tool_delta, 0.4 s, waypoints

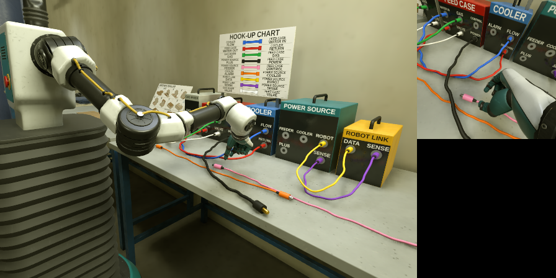R 88 308 855, -35 91 25, 58 0 81, 12, tips 15 28 125, 15 66 125, 6 44 74, -10 40 66, -21 39 59. Base. Camera 377, 1 28 96, 100 -3 0

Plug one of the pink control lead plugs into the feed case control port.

R510500556500526500500t500500500i500500501m500500500r500500500l500500501 B500500500
